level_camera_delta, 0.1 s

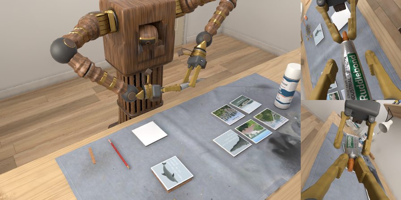R 110 601 929, 94 9 33, 33 -50 -80, 12. L 167 595 957, -34 73 -59, -33 50 80, 58. Camera 731, 0 58 81, 100 0 0

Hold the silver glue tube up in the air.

R500500500500500500488 L499500499500500500500
